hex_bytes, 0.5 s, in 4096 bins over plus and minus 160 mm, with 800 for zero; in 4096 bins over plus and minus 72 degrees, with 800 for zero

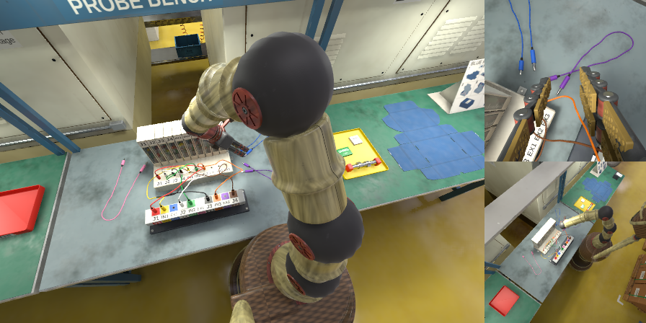R -10 684 481, 47 85 26, 64 -12 -76, 39. Base. Camera 917, 0 86 52, 100 0 0

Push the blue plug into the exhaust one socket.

A0547DC937D95968AAB3D800800800
